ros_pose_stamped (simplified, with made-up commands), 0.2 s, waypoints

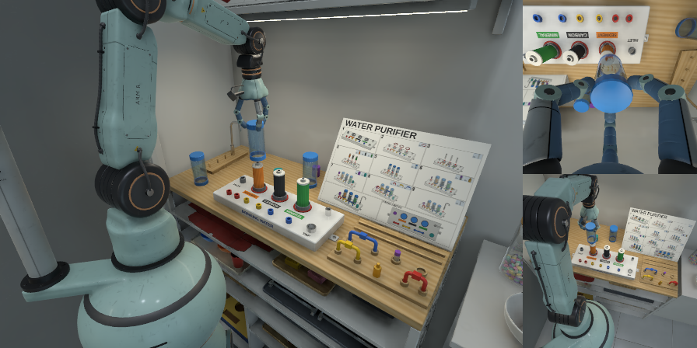R 313 -307 279, 2 -1 -100, 98 19 2, 51, tips 0 -31 146, 30 18 146, -29 17 146. Base. Camera -599 -226 591, 87 -9 -48, -13 -99 -5
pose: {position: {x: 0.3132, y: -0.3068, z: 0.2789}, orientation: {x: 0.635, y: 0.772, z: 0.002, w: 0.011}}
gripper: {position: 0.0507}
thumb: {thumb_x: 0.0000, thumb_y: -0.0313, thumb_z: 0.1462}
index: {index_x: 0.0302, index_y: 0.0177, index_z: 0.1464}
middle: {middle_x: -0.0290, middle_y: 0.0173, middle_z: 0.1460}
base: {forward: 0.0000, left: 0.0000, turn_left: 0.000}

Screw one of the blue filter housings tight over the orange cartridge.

pose: {position: {x: 0.3026, y: -0.3034, z: 0.2769}, orientation: {x: 0.634, y: 0.773, z: 0.000, w: 0.007}}
gripper: {position: 0.0364}
thumb: {thumb_x: 0.0000, thumb_y: -0.0093, thumb_z: 0.1372}
index: {index_x: 0.0021, index_y: 0.0012, index_z: 0.1331}
middle: {middle_x: -0.0025, middle_y: 0.0016, middle_z: 0.1330}
base: {forward: -0.0002, left: -0.0001, turn_left: 0.000}
